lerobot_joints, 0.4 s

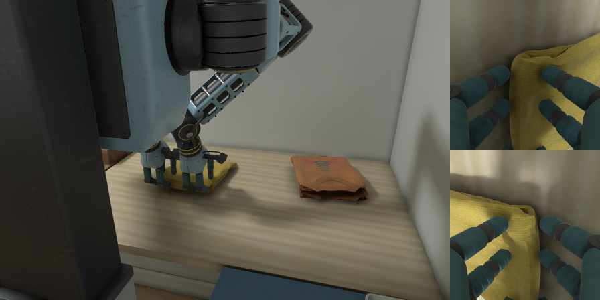R joints 94 12 -136 123 -140 66 132, 359 -64 39, 44 -1 -90, -90 2 -44, 28, tips 19 -23 131, 19 21 131, -19 21 131, -19 -22 131. L joints 72 26 -116 121 -149 79 110, 361 50 40, 44 -1 -90, 90 -2 44, 28, tips 19 23 131, 19 -22 131, -19 -22 131, -19 22 131. Torso joints 755. Base. Camera -401 -365 465, 89 27 -38, 28 -96 -2
{"right_j1.pos": 93.6, "right_j2.pos": 12.4, "right_j3.pos": -136.3, "right_j4.pos": 122.6, "right_j5.pos": -140.4, "right_j6.pos": 66.2, "right_j7.pos": 132.3, "right_grip.pos": 25, "right_thumb_x.pos": 18.6, "right_thumb_y.pos": -22.6, "right_thumb_z.pos": 131.2, "right_index_x.pos": 18.6, "right_index_y.pos": 21.2, "right_index_z.pos": 130.9, "right_middle_x.pos": -18.6, "right_middle_y.pos": 21.5, "right_middle_z.pos": 130.9, "right_ring_x.pos": -18.6, "right_ring_y.pos": -22.0, "right_ring_z.pos": 131.0, "left_j1.pos": 71.8, "left_j2.pos": 25.7, "left_j3.pos": -116.3, "left_j4.pos": 121.0, "left_j5.pos": -149.2, "left_j6.pos": 79.0, "left_j7.pos": 110.3, "left_grip.pos": 25, "left_thumb_x.pos": 18.8, "left_thumb_y.pos": 22.7, "left_thumb_z.pos": 131.2, "left_index_x.pos": 18.6, "left_index_y.pos": -21.7, "left_index_z.pos": 130.8, "left_middle_x.pos": -18.6, "left_middle_y.pos": -22.1, "left_middle_z.pos": 130.8, "left_ring_x.pos": -18.6, "left_ring_y.pos": 22.0, "left_ring_z.pos": 130.8, "t1.pos": 754.7, "forward.pos": 0.0, "left.pos": 0.0, "turn_left.pos": 0.0}

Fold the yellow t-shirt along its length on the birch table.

{"right_j1.pos": 94.8, "right_j2.pos": 13.5, "right_j3.pos": -135.3, "right_j4.pos": 123.5, "right_j5.pos": -137.4, "right_j6.pos": 64.9, "right_j7.pos": 130.3, "right_grip.pos": 24, "right_thumb_x.pos": 18.6, "right_thumb_y.pos": -21.7, "right_thumb_z.pos": 131.1, "right_index_x.pos": 18.6, "right_index_y.pos": 21.5, "right_index_z.pos": 131.2, "right_middle_x.pos": -18.6, "right_middle_y.pos": 20.5, "right_middle_z.pos": 130.9, "right_ring_x.pos": -18.6, "right_ring_y.pos": -21.4, "right_ring_z.pos": 130.8, "left_j1.pos": 72.3, "left_j2.pos": 26.4, "left_j3.pos": -115.1, "left_j4.pos": 121.8, "left_j5.pos": -146.3, "left_j6.pos": 78.7, "left_j7.pos": 109.1, "left_grip.pos": 23, "left_thumb_x.pos": 18.8, "left_thumb_y.pos": 21.6, "left_thumb_z.pos": 131.0, "left_index_x.pos": 18.6, "left_index_y.pos": -21.1, "left_index_z.pos": 130.6, "left_middle_x.pos": -18.6, "left_middle_y.pos": -21.1, "left_middle_z.pos": 130.8, "left_ring_x.pos": -18.6, "left_ring_y.pos": 21.0, "left_ring_z.pos": 130.8, "t1.pos": 754.8, "forward.pos": -0.2, "left.pos": 0.0, "turn_left.pos": 0.0}
